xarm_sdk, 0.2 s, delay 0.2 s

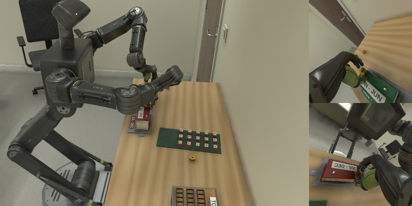R 401 -53 96, -8 4 -100, -92 38 9, 33, tips 15 22 124, 24 71 125, 7 71 125, -10 40 66, -21 39 59. L 401 136 97, 4 7 -100, -52 -85 -8, 33, tips 15 -23 124, 24 -71 125, 6 -71 125, -10 -40 66, -21 -39 60. Base. Camera 469 -1238 880, -2 84 -55, 100 5 3
right.set_servo_cartesian([400.8, -52.9, 96.4, 174.8, 0.2, -112.3])
right.set_gripper_position(295)
right.move_thumb(15.4, 22.4, 124.4)
right.move_index(23.5, 70.9, 125.2)
right.move_middle(6.7, 70.6, 125.0)
right.move_ring(-9.7, 40.1, 65.6)
right.move_little(-21.0, 39.3, 59.3)
left.set_servo_cartesian([401.5, 135.7, 97.0, -175.6, 0.2, -31.3])
left.set_gripper_position(292)
left.move_thumb(14.6, -23.1, 123.9)
left.move_index(23.8, -71.0, 125.1)
left.move_middle(5.9, -71.0, 124.9)
left.move_ring(-9.7, -39.9, 66.0)
left.move_little(-21.4, -38.7, 59.9)
base.move(0.0, 0.0, 0.0)

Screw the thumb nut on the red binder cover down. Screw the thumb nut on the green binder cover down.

right.set_servo_cartesian([400.8, -53.3, 94.5, 175.4, -0.1, -94.0])
right.set_gripper_position(298)
right.move_thumb(15.3, 22.0, 124.4)
right.move_index(23.5, 70.9, 125.1)
right.move_little(-21.6, 39.3, 59.5)
left.set_servo_cartesian([402.0, 135.6, 96.4, -175.6, 0.2, -13.1])
left.move_thumb(14.7, -23.2, 123.9)
left.move_index(23.9, -70.9, 125.1)
left.move_middle(5.9, -70.8, 124.9)
left.move_ring(-9.7, -39.9, 65.9)
left.move_little(-21.2, -38.7, 59.9)
